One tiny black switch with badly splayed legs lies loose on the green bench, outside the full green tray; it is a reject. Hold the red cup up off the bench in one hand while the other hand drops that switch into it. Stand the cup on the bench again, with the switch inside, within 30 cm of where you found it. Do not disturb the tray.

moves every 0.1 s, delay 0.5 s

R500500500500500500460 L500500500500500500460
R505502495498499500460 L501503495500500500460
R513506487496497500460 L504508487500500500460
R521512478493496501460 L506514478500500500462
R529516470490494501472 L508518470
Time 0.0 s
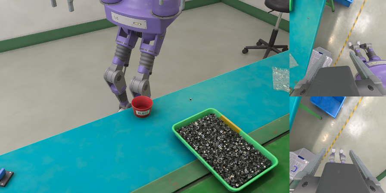C539 R420600503500600500415500552080e436528606 L524600510500600500415500552080e515516612

R533517467489493501500 L509520466
R533517467489493500500 L509521466
R533517467489493500500 L509522467
R533517466488493501500 L509522467
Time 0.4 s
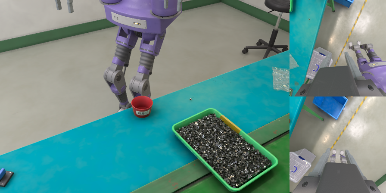C539 R424602499500600495413502549043e437528605 L526602506500600500415500552039e515516608

R533517466488493501500 L509522467
R533518467489493500500 L509522467
R532518467489493500500 L509522468
R532518467488493500500 L509523468
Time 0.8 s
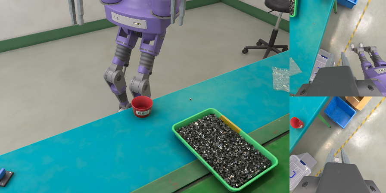C539 R438610485500598479408509539022e440530601 L530612492500600500415500552022e516516591

R532518467488493501500 L508524468
R532519467489493501500 L508524469
R531519467489494500500 L509525469
R531520467488493500500 L508526470
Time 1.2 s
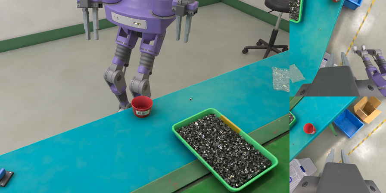C539 R453618470503593463405513527022e444534595 L534622477500600500415500552022e519521573

R530521467488493501500 L508527471
R529521467489493501500 L507528472
R526522468489493500500 L507529475
R523522471490494500500 L505529480
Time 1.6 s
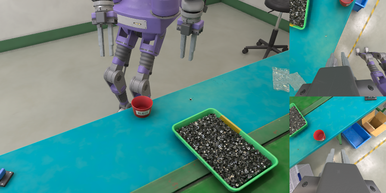C539 R468626455506585448402516514022e449541587 L538633463500600500415500552022e522528558

R518520477492495501500 L504525486
R512517483493496500500 L502520492
R506512489 L501514496
R501507494498499500500 L500508498
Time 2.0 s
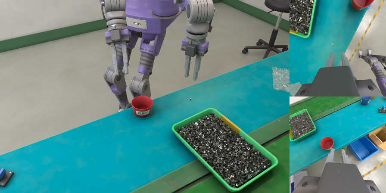C539 R481635440512575435401516501022e454553578 L541645450500600500415500552022e525539544

R500503497 L500504500
hold
hold
R500501499 L500500500
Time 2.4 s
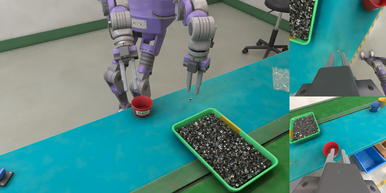C539 R488644431517567427402516492022e458565571 L543656445500600500415500552022e527548536

R501506493 L499506500
R502511486 L499512500
R503516485 L499513500
R502518489 L500511501
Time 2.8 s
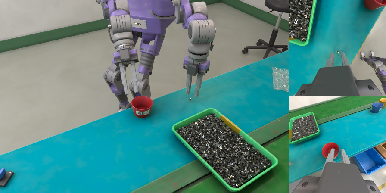C539 R489645430517566427402516491022e458568570 L543657444500600500415500552022e527549535

R501515493500500501500 L500507501
R501509496 L500504500
R501504499
L500501500
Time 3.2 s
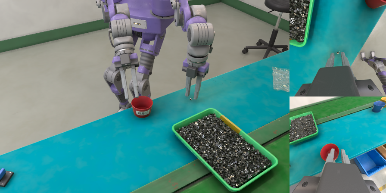C539 R489649426517566427402516491022e459573568 L543661445500600500415500552022e527550534

hold
R500500500500500500484 L500501500500500500484
hold
hold
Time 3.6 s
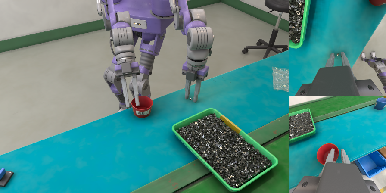C539 R490654423516566427401515491022e460583566 L542663445500600500415500552022e527552533

hold
L500501500500500500497
hold
R500501499500500500497
L500501500500500500504
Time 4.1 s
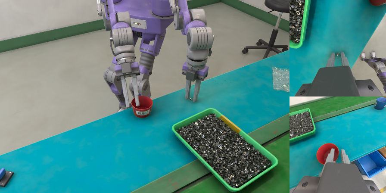C539 R490654423516566427401515491019e460583566 L542663445500600500415500552012e527552533

hold
R500501500500500500505
hold
hold
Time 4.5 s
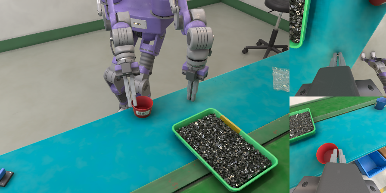C539 R490654423516566427401515491005e460583566 L542663445500600500415500552006e527552533

hold
hold
R502490500501499500500 L498490499500502500500
R505480500500498500500 L496477497500504500500
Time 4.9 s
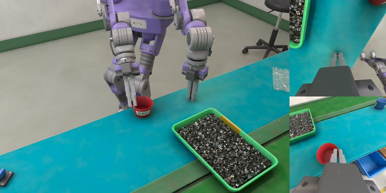C539 R490654423516566427402515491005e460583566 L542663445500600500415500552006e527552533

R514474503499497500500 L492465495500505500500
R522472505499497500500 L487458493500506500500
R529476506500497500500 L482457489500507500500
R534482506500497500500 L478460486500508500500
R530489505499497500500 L473467483500508500500
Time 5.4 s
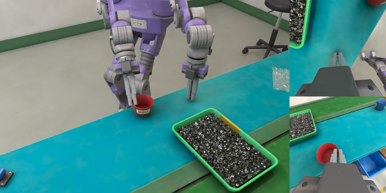C539 R490651423517566427402515490005e460582566 L542660444500600500416500554006e527551533

R524494504499497500500 L468474480499507500500
R513498502 L469488481499506500500
L473501483500505500500
R500500500 L483510489500504501500
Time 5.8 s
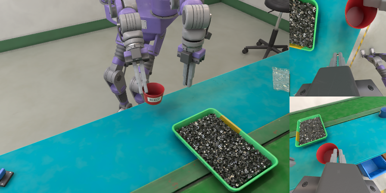C539 R501640425521566428402515486005e462576568 L535642440500600500422500562006e524546537

L492514495500503501510
L497509499500501500508
L499503500
hold
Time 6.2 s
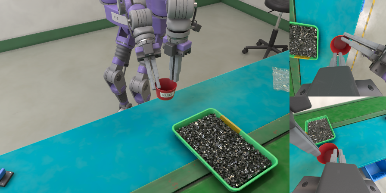C539 R510638427523565428403515483005e466575569 L522633432501600500428500570006e520549535

hold
hold
R500517500 L501491500
R500533500500500499500 L501481499
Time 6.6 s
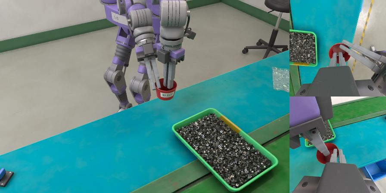C539 R510638427523565428403515483005e466575569 L519637430500600500431500572013e518553531

R499535500500500498500 L502477497
R499529500 L504475495
R500519500 L507476492
R501509500 L509478490499500500536
R500503500 L508484490
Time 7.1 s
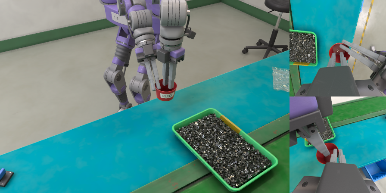C539 R510641427523565428403515483005e466576569 L519636430500600500431500572014e518553532

L506490492
L504496496
L501499499
hold
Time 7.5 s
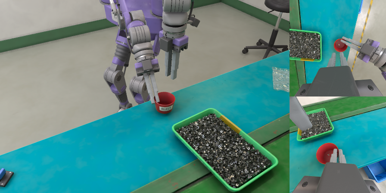C539 R509654427524565428403516483005e466583567 L521625428500600501431500572014e519554531

R500500500
hold
hold
R500500500500500500517
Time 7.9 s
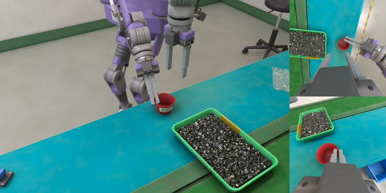C539 R509654427524565428403516483005e466583567 L524620424500600500431500572050e521558528

hold
hold
hold
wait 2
R500494502
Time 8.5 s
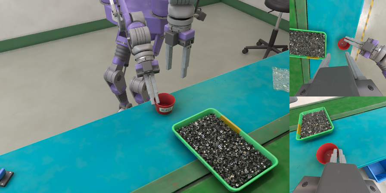C539 R509654427524565428403516483006e466583567 L524620424500600500431500572050e521558528

R499484505
R497473510
R495464516
R494464520500500500528
R493472521
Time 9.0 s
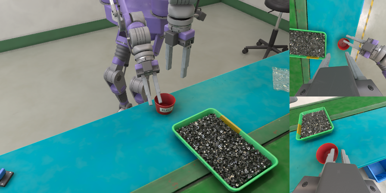C539 R509654427524565428403516483022e466583567 L524620424500600500431500572050e521558528

R495482516
R498493507
hold
hold
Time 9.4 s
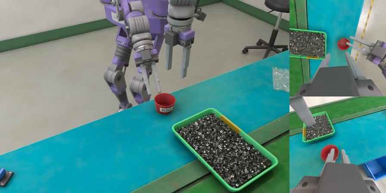C539 R508643431524565428403516483022e465570571 L524620424500600500431500572050e521558528

hold
hold
hold
hold
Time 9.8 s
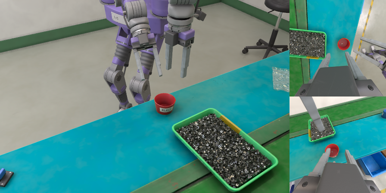C539 R506635438524565428403516483050e462559576 L524620424500600500431500572050e521558528

hold
hold
hold
hold
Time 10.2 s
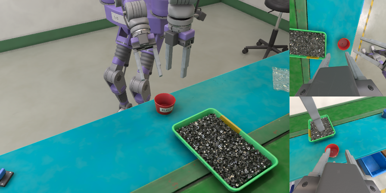C539 R506635438524565428403516483050e462559576 L524620424500600500431500572050e521558528

hold
hold
hold
hold
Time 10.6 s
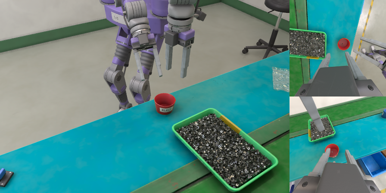C539 R506635438524565428403516483050e462559576 L524620424500600500431500572050e521558528

done
